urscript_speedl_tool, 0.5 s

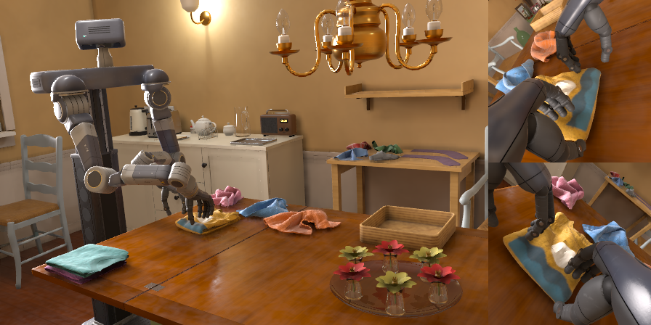R -210 533 1719, -6 99 14, 45 -10 89, 43, tips 15 18 124, 21 76 125, 4 76 125, -12 77 121, -28 79 109. L -297 533 1818, 7 99 -14, -97 10 21, 44, tips 15 -17 124, 21 -76 125, 4 -76 125, -12 -77 121, -28 -79 109. Base. Camera 1362, -1 19 98, 100 7 0

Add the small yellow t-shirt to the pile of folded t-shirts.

speedl(in_tool([-0.007, 0.002, 0.058, 0.00, 0.00, 0.00]), a=5) # right
rq_move(139) # right
set_thumb([0.000, 0.000, 0.000]) # right
set_index([0.000, 0.000, 0.000]) # right
set_middle([0.000, 0.000, 0.000]) # right
set_ring([0.000, 0.000, 0.000]) # right
set_little([0.000, 0.000, 0.000]) # right
speedl(in_tool([-0.019, -0.001, 0.055, 0.00, 0.00, 0.00]), a=5) # left
rq_move(138) # left
set_thumb([0.000, 0.000, 0.000]) # left
set_index([0.000, 0.000, 0.000]) # left
set_middle([0.000, 0.000, 0.000]) # left
set_ring([0.000, 0.000, 0.000]) # left
set_little([0.000, 0.000, 0.000]) # left
set_base([0.000, 0.000, 0.000])
